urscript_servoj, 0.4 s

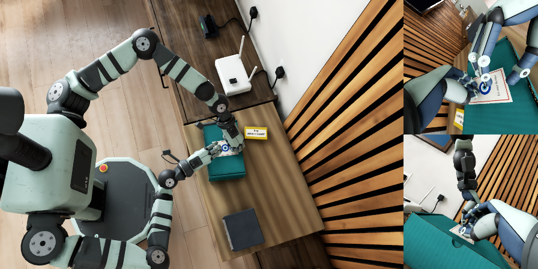R joints 73 16 63 102 -56 47 -107, 530 112 103, 59 59 -55, 63 9 77, 21, tips 14 22 104, 18 57 105, 3 56 105, -10 57 102. L joints 114 31 49 84 22 -18 -76, 597 119 84, 3 -4 -100, -61 79 -5, 4, tips 13 -32 102, 18 -47 103, 4 -50 104, -10 -54 102. Torso joints 661. Base. Camera 483 -204 1135, 1 33 -94, 100 -1 0
servoj([1.2807, 0.2814, 1.1045, 1.7863, -0.9731, 0.8165, -1.8631]) # right
rq_move(187) # right
set_thumb([0.014, 0.022, 0.104]) # right
set_index([0.018, 0.057, 0.105]) # right
set_middle([0.003, 0.056, 0.105]) # right
set_ring([-0.010, 0.057, 0.102]) # right
servoj([1.9917, 0.5472, 0.8522, 1.4724, 0.3754, -0.3214, -1.3308]) # left
rq_move(243) # left
set_thumb([0.013, -0.032, 0.102]) # left
set_index([0.018, -0.047, 0.103]) # left
set_middle([0.004, -0.050, 0.104]) # left
set_ring([-0.010, -0.054, 0.102]) # left
set_torso([0.661])
set_base([0.000, 0.000, 0.0000])

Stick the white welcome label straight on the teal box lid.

servoj([1.3806, 0.4932, 1.1128, 1.9507, -0.8043, 0.6784, -1.6704]) # right
set_thumb([0.012, 0.022, 0.104]) # right
servoj([1.9852, 0.5488, 0.8506, 1.4726, 0.3737, -0.3181, -1.3312]) # left
rq_move(234) # left
set_thumb([0.013, -0.030, 0.103]) # left
set_index([0.018, -0.049, 0.105]) # left
set_middle([0.004, -0.051, 0.105]) # left
set_base([0.000, 0.000, -0.0004])
